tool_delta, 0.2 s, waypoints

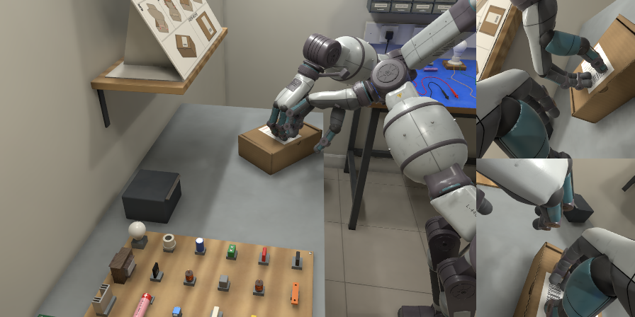R 148 577 1023, 0 100 0, -85 0 -52, 23, tips 20 36 153, 29 80 154, 6 80 154. L 176 525 896, -47 84 -28, 76 23 -60, 60, tips 21 -18 153, 30 -98 155, 6 -98 155. Base. Camera 1467, -1 55 84, 100 1 0

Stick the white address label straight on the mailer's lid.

R506504502500500500501t501499501i500500500m500500500 L482501507497510502501t500500500i500500500m500500500 B500500500
